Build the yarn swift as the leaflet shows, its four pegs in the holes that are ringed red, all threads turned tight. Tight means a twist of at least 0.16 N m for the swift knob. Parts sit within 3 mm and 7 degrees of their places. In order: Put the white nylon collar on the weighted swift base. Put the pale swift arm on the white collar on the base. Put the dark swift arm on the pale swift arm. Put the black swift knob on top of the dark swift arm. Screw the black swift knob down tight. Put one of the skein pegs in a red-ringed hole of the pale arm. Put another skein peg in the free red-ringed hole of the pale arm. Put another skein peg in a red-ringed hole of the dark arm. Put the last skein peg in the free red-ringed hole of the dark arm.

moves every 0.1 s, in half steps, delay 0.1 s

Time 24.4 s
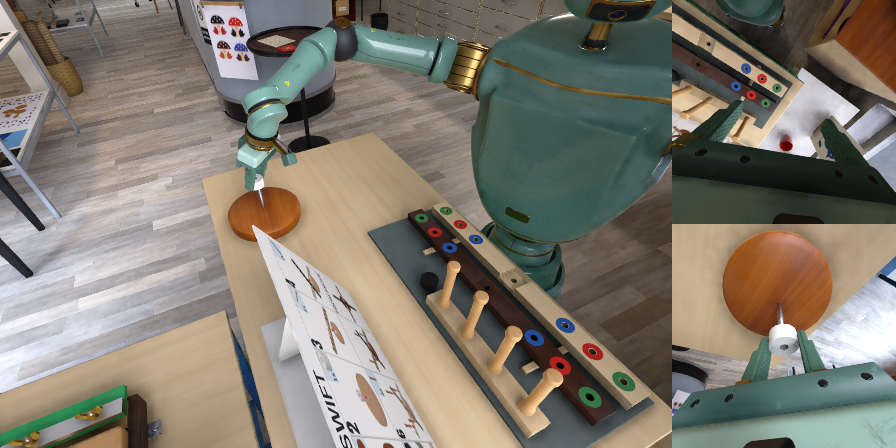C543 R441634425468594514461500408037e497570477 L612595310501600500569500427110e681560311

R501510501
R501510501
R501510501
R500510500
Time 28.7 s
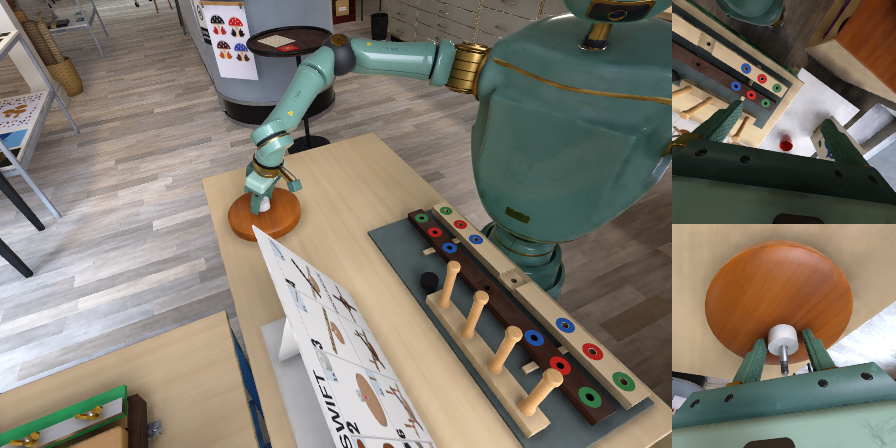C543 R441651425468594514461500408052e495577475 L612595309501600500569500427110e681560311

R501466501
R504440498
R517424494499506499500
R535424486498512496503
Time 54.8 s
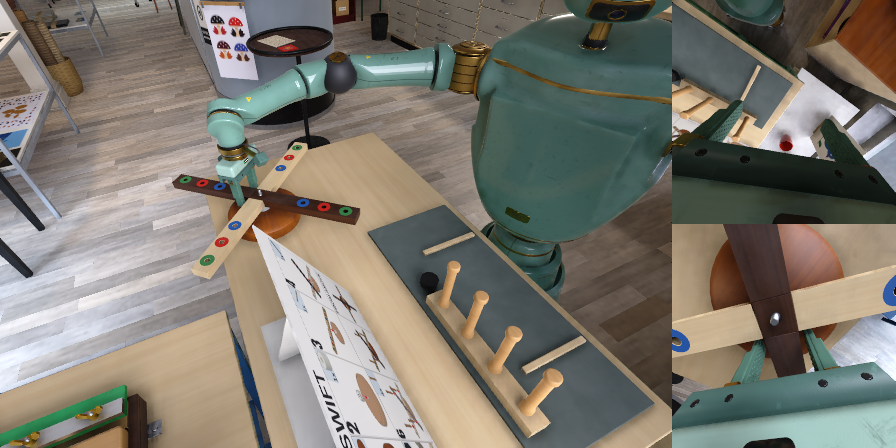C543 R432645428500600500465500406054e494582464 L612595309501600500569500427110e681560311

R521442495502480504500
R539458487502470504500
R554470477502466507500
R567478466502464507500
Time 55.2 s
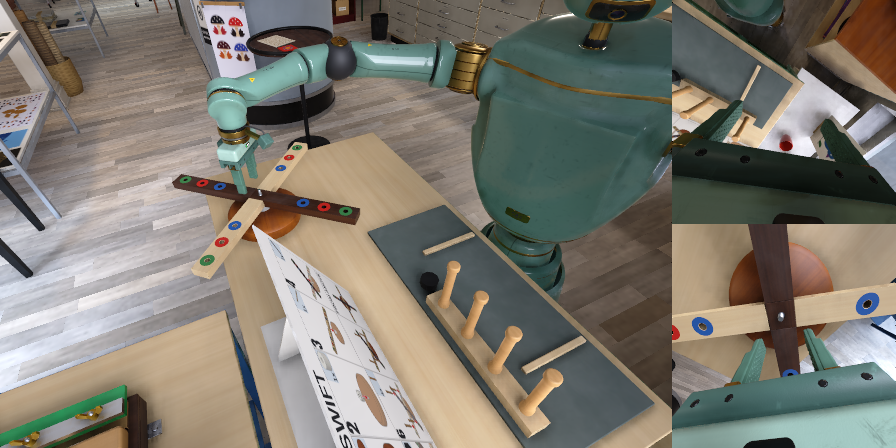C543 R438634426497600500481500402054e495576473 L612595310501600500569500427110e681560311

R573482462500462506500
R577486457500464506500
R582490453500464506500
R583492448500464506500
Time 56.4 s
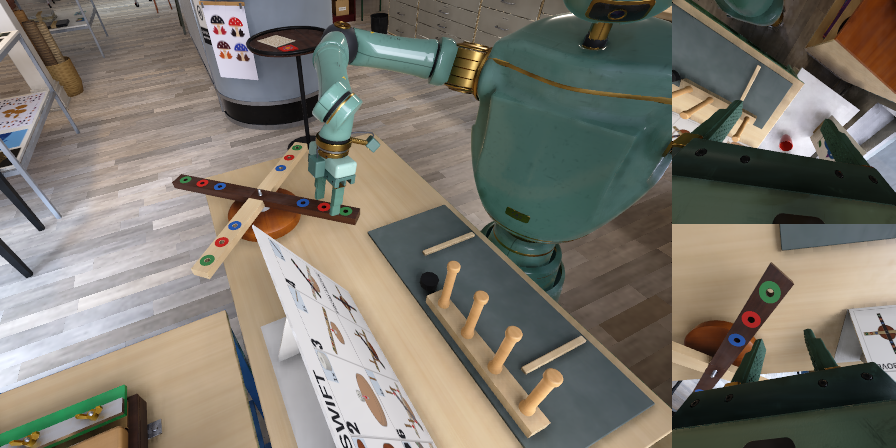C543 R488630395484598490555501416054e496571472 L612595310501600500569500427110e681560311

R590510441494464503500
R588510440494464503500
R587512441494462503500
R585518443493462502500
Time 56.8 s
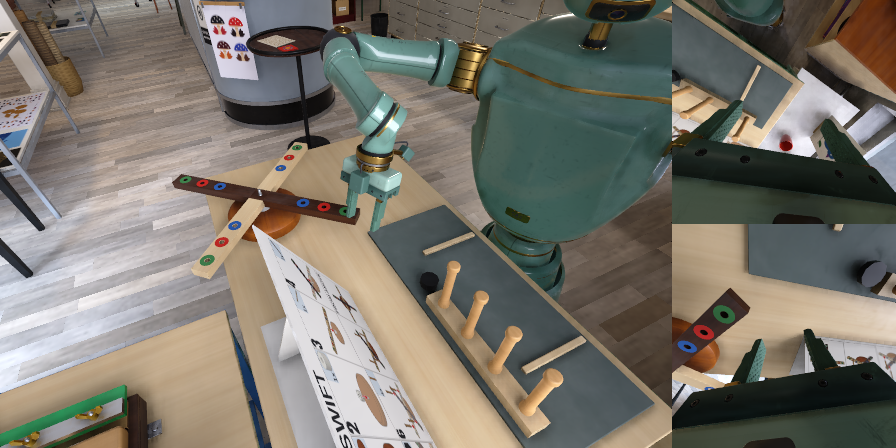C543 R509633381484597482577501436054e497571457 L612595310501600500569500427110e681560311

R583520443493464502500
R580524446493464502500
R576528447492462503500
R566536452492464503500
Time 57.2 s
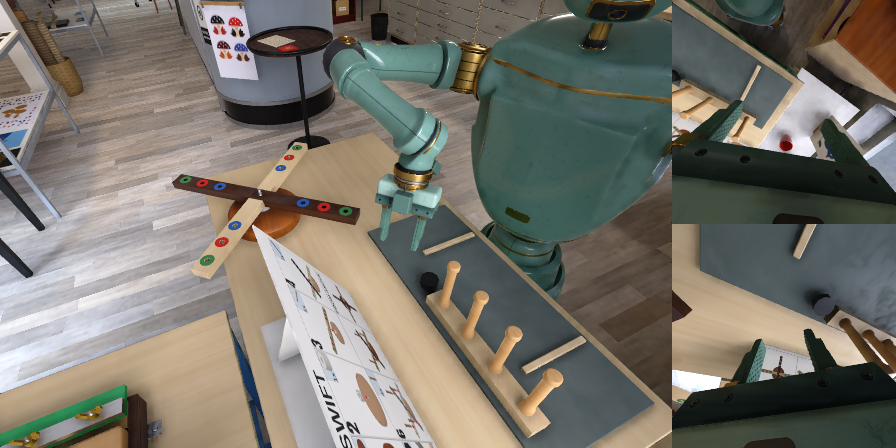C543 R526637369488596474591500459054e499573444 L612595309501600500569500427110e681560311

R556542457493466502500
R541546464493470499500
R524546476493474499500
R509536487494482500500
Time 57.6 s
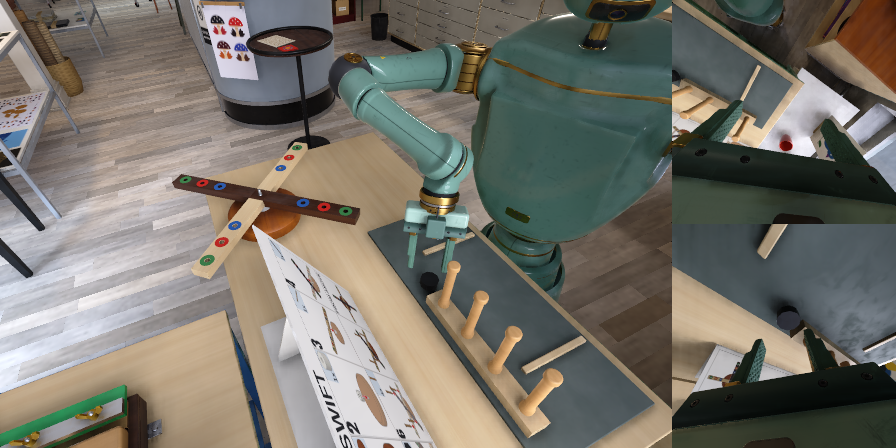C543 R536646361494595468598500482054e501580437 L612595309501600500569500427110e681560311

R504518496
hold
R500498500500500500500
hold
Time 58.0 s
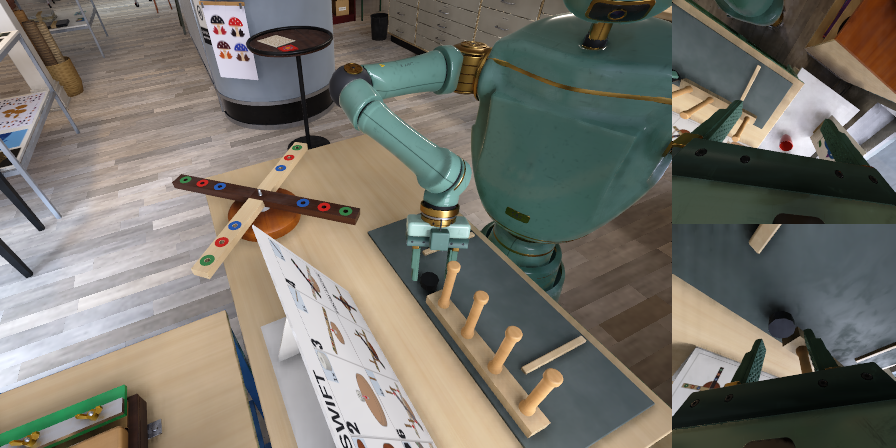C543 R537650360496594466599500488054e501581436 L612595309501600500569500427110e681560311

hold
R500502503
R502504507
R502506510500498500500
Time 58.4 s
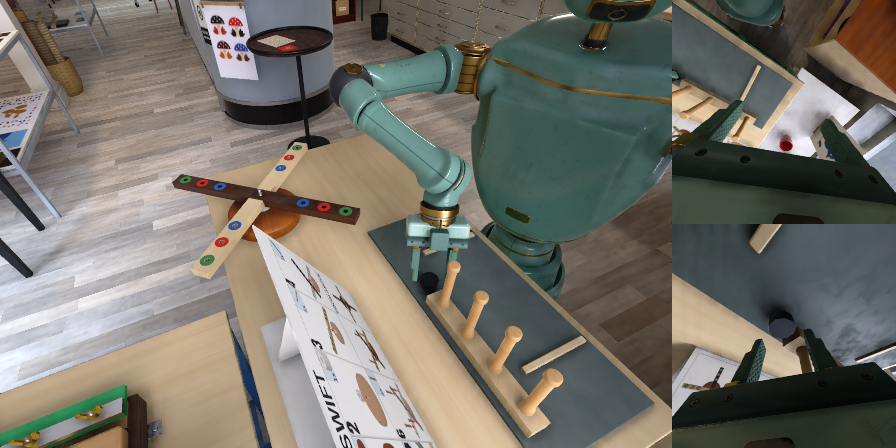C543 R537650360496594466599500488054e501582436 L612595309501600500569500427110e681560311

R500508506
R501510501
R500512500
R500512500
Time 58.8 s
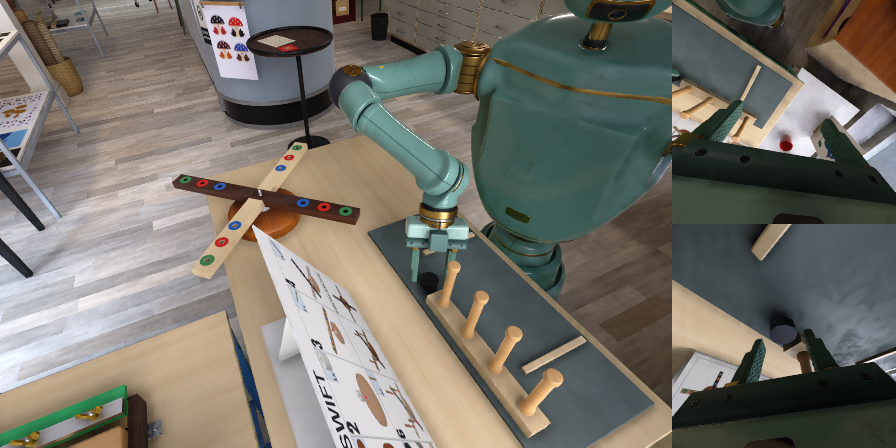C543 R537653361496594466599500489054e501583437 L612595309501600500569500427110e681560311

R501510501
R501510501
R501510501
R500512500
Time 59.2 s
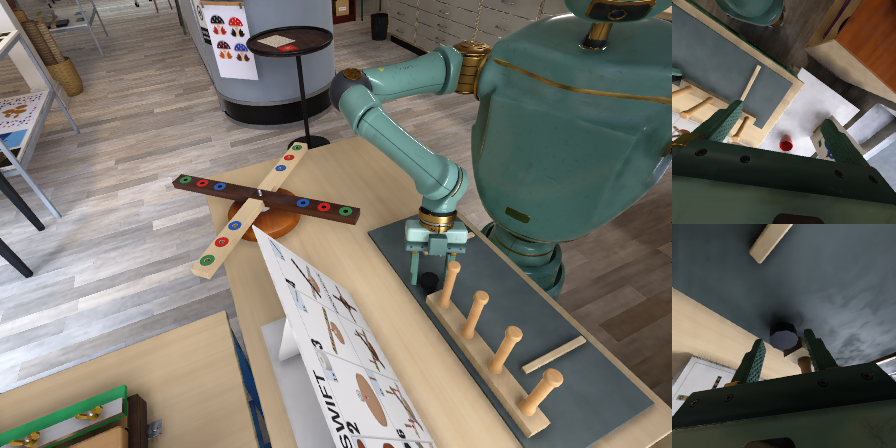C543 R537655361496594466599500489054e501584436 L612595309501600500569500427110e681560311

R500512500
hold
hold
R501500501500500500460
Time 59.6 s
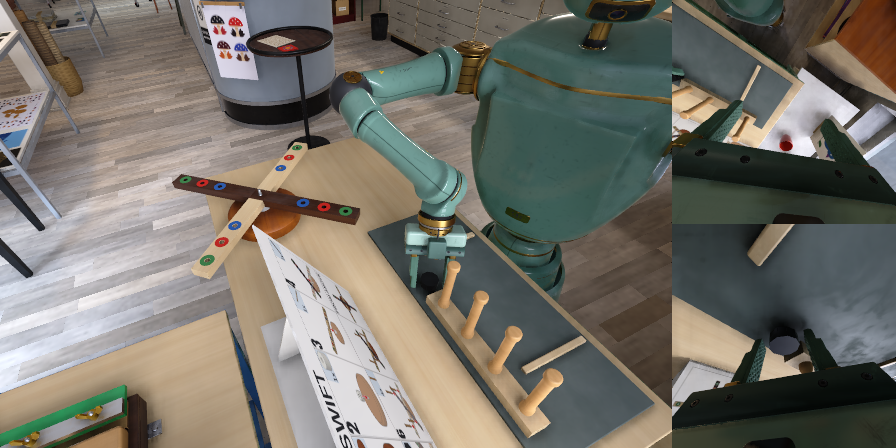C543 R537657361496594466599500489054e501585436 L612595309501600500569500427110e681560311

R501500501500500500460
R501500501500500500460
R499498501500500500490
R499498501500500500490
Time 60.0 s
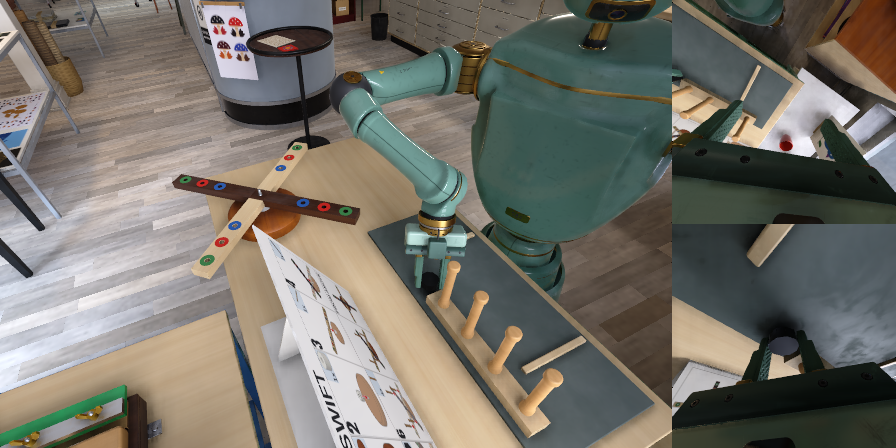C543 R538657361496594466599500489036e501585436 L612595309501600500569500427110e681560311

R500498500499500501490
hold
R501500501500500500500
hold
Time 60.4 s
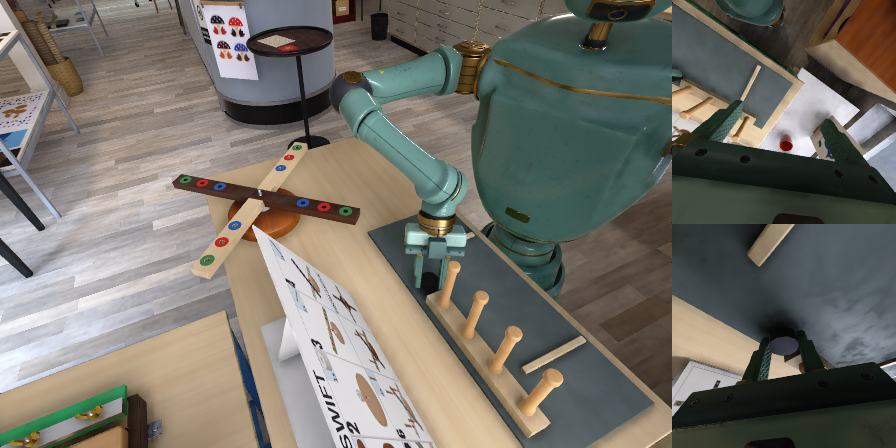C543 R537657361496594466599500489036e501585436 L612595309501600500569500427110e681560311

hold
hold
R500470500
R497440503500502500500
R482420508500510500500
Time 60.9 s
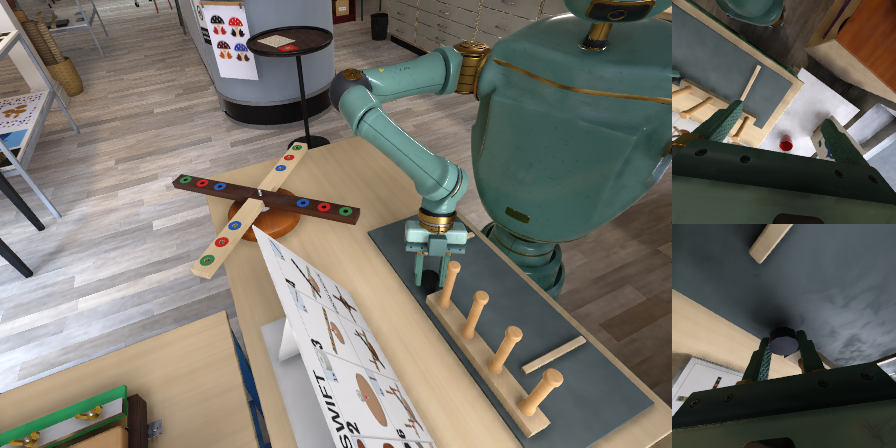C543 R537651361496594466599500488036e501582437 L612595309501600500569500427110e681560311

R462416517500520500500
R439424531500528500500
R424438541501530501500
R414454549501530501500
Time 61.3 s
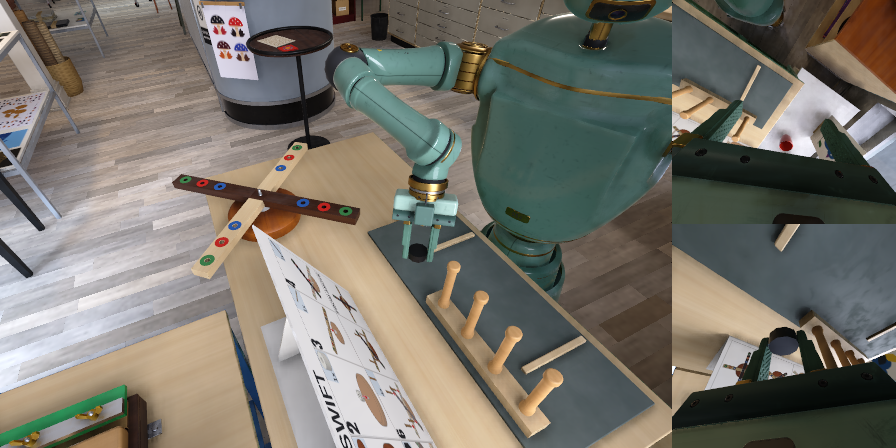C543 R526635367490594467596500471036e498573447 L612595309501600500569500427110e681560311

R413464553500530500500
R410472556500532500500
R409476558501530501500
R408480559501530501500
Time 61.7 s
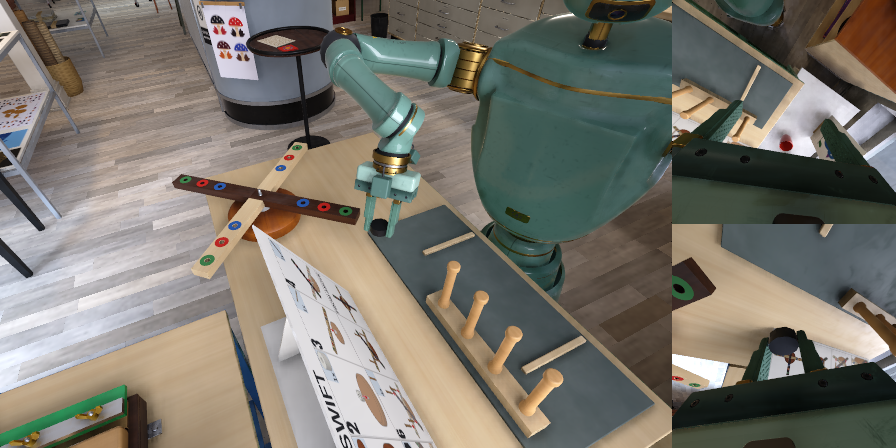C543 R510630377484594469588500453036e496570459 L612595310501600500569500427110e681560311

R408484559501530501500
R408488559501530501500
R409492560501528501500
R409494560500528500500
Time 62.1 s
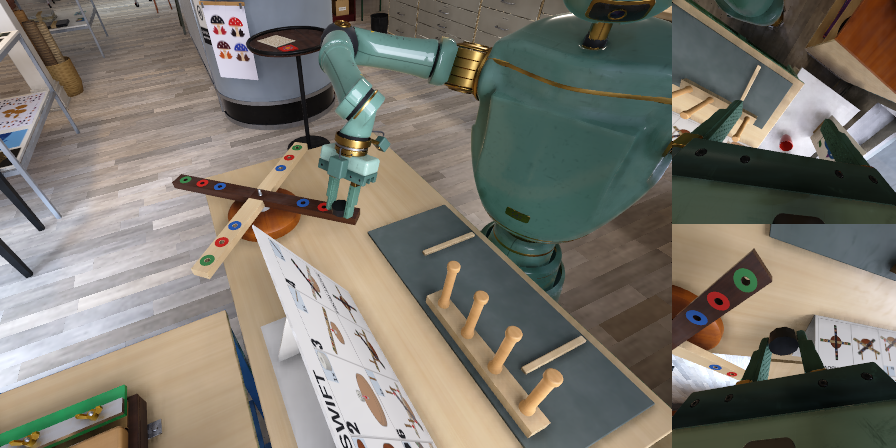C543 R488627390477594474575500433036e496571476 L612595309501600500569500427110e681560311

R411496562500530500500
R411498562501530501500
R411498562501530501500
R411502562501530501500
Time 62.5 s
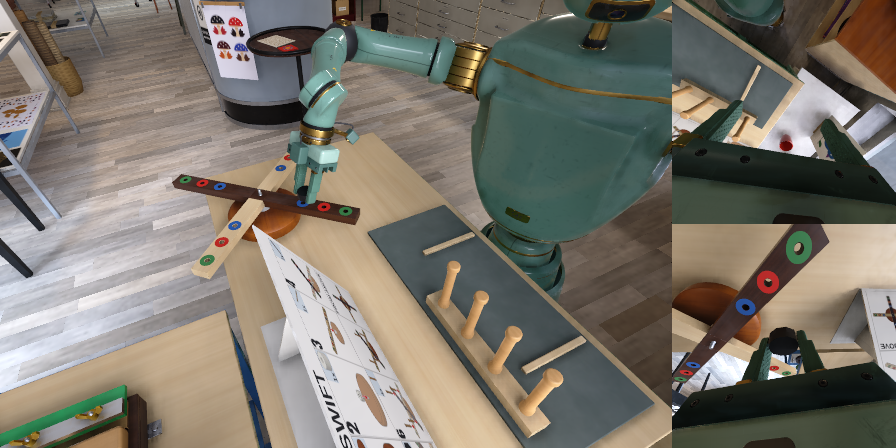C543 R469626403473594480559500419036e497572484 L612595309501600500569500427110e681560311

R412506563500532503500
R413510564500532503500
R415512563500534500500
R425516558500534500500
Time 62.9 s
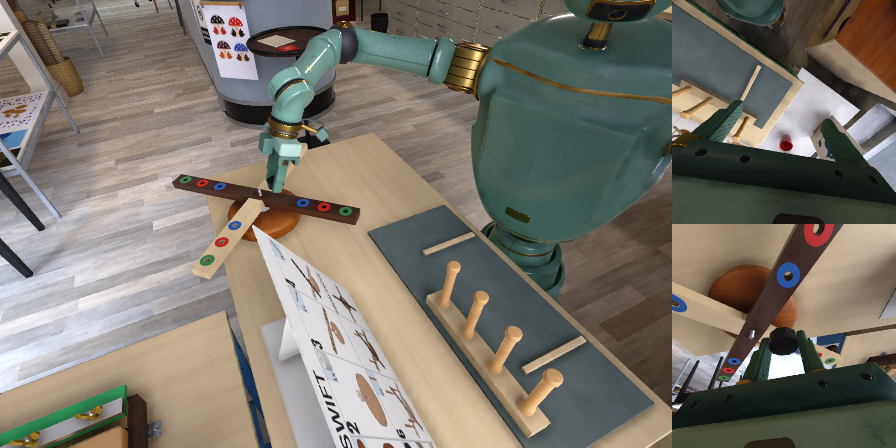C543 R450628417469594487538500407036e498575488 L612595310501600500569500427110e681560311

R438520549500532503500
R460522537500526503500
R480520522501520501500
R493512510500512500500
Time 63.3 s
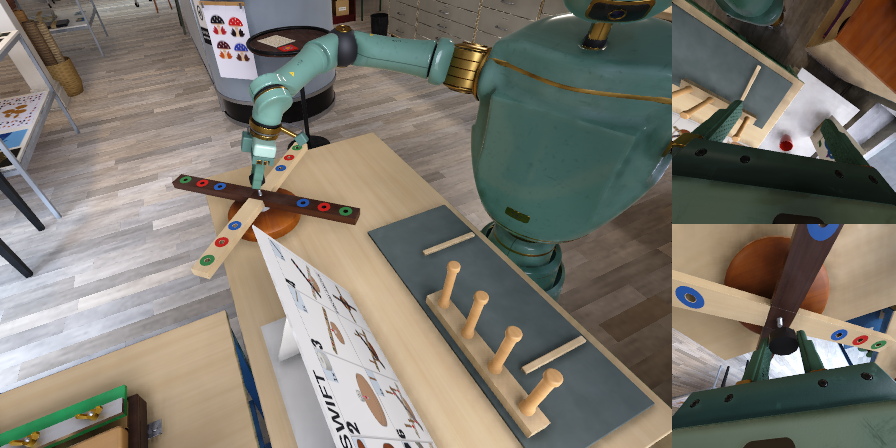C543 R440633425466594494519500402036e498577488 L612595310501600500569500427110e681560311

hold
hold
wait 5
R501498499
R503502497
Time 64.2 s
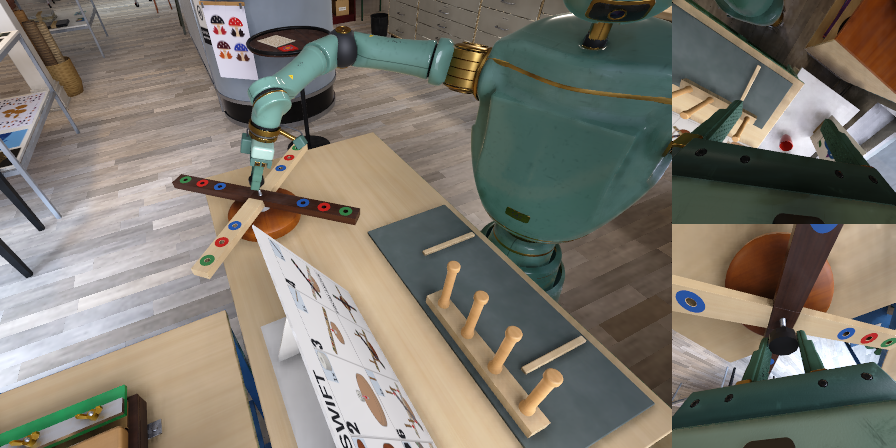C543 R440634425466594494517500401036e498577488 L612595310501600500569500427110e681560311

R501506499
R501510499
R500510500
R500510500
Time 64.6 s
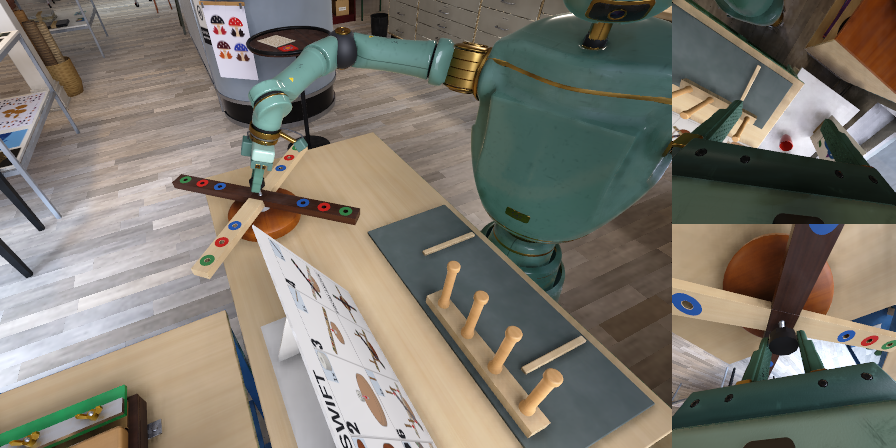C543 R440636424466594494517500401036e497578488 L612595310501600500569500427110e681560311

R501510501
R501510501
R501510501
R500510500
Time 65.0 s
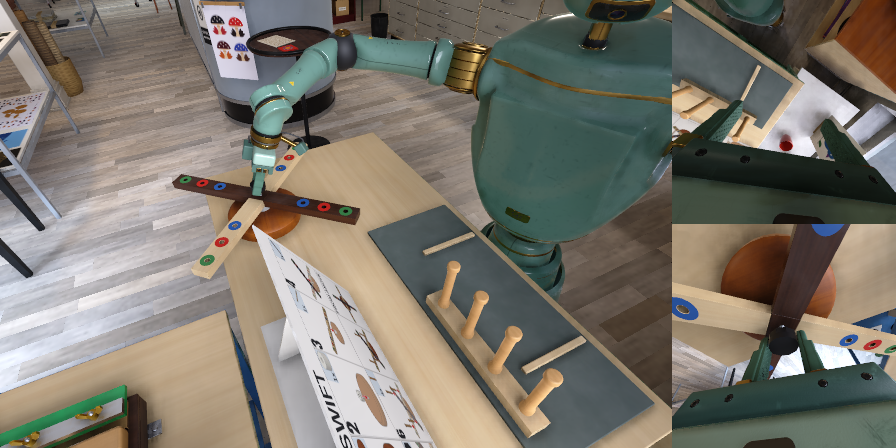C543 R441638425466594494517500401036e497579488 L612595310501600500569500427110e681560311

R500508500
R500498500
hold
hold
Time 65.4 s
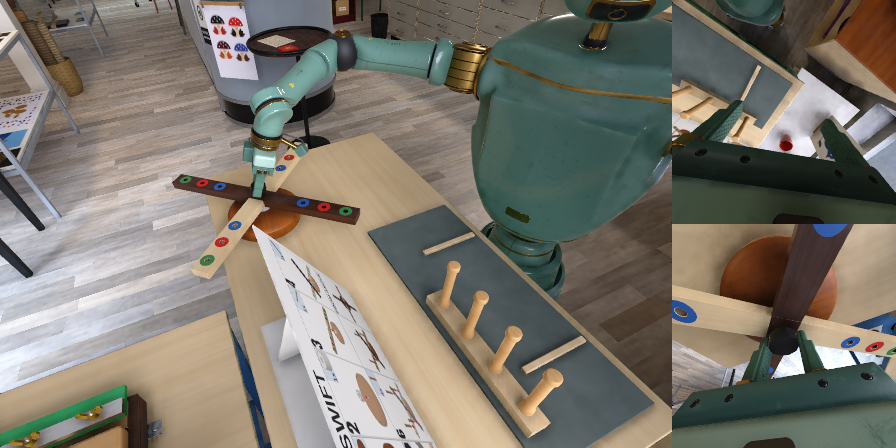C543 R441639425467594494517500401036e497579488 L612595310501600500569500427110e681560311

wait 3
R500498500501500501514
R500498500501500501511
hold
hold
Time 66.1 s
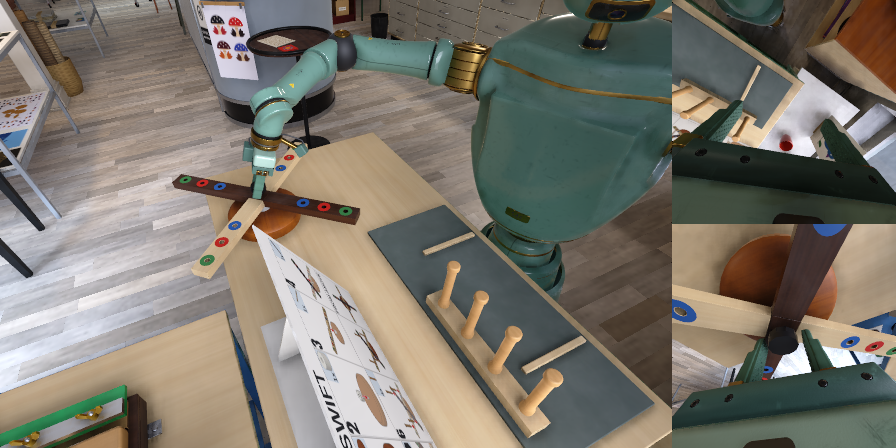C543 R440638424466594494517500401047e497579487 L612595309501600500569500427110e681560311

hold
R501500501501506493500
R503502503502514480500
R504502501503518470500
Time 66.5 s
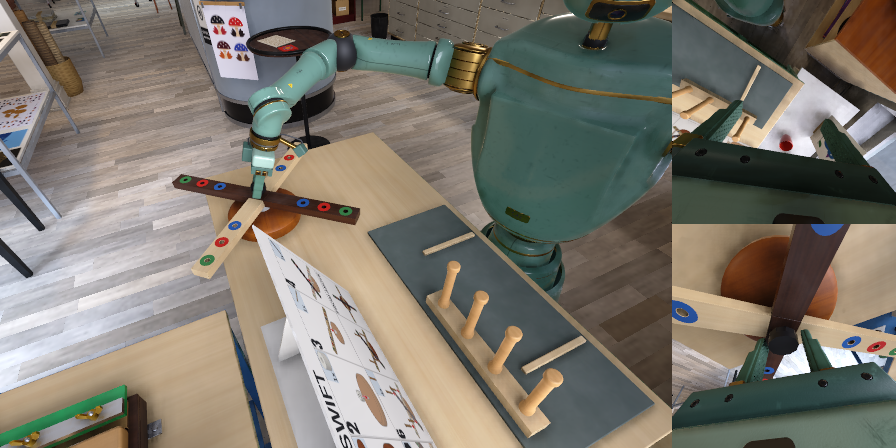C543 R441639425472596497512500401047e497579485 L612595310501600500569500427110e681560311

R506502500503520467500
R504502498502520469500
R506502500500520470500
R503498500499514477500
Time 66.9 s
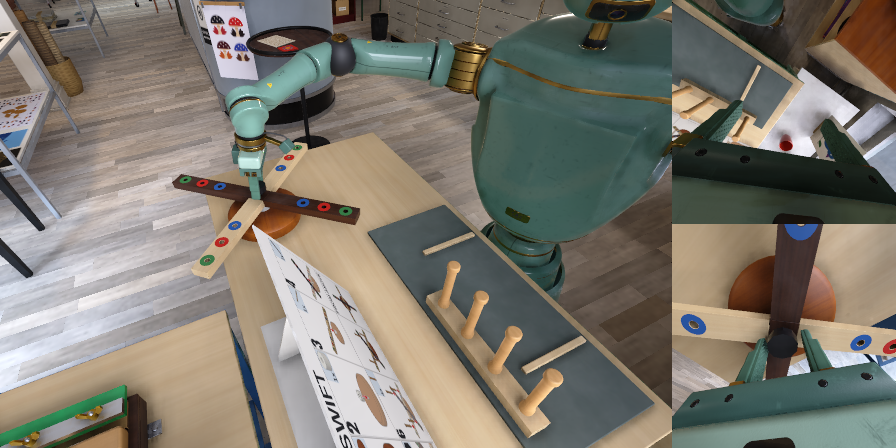C543 R441639425495600500498500400047e495578475 L612595309501600500569500427110e681560311

R503498500
hold
hold
R499498501500500500460
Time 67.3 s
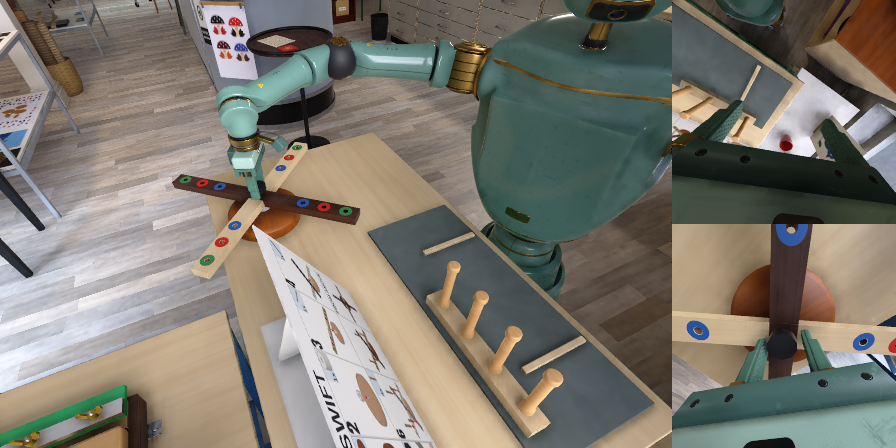C543 R441639425500600500495500400047e495578472 L612595310501600500569500427110e681560311

R500498500500500500460
R501500499500500500461
hold
hold
R501500499500528500500
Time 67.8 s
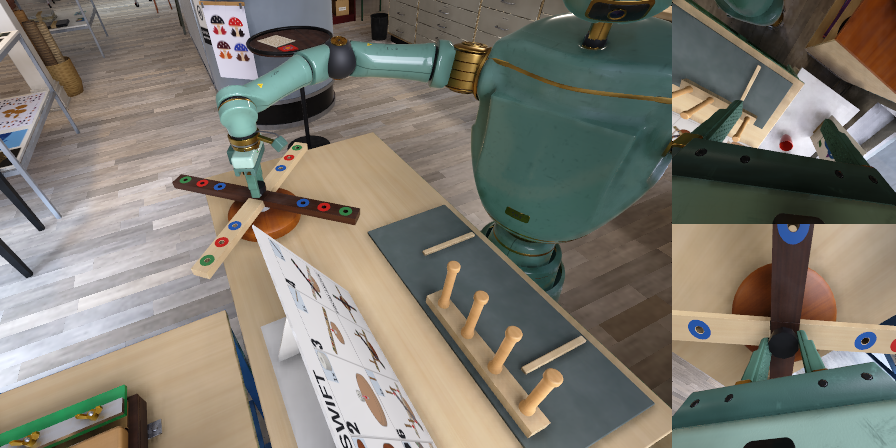C543 R441639425500600500495500400037e495578472 L612595310501600500569500427110e681560311

R501500499500572500500
R503500497500602500500
R501500496500610500500
R501500496500612500500
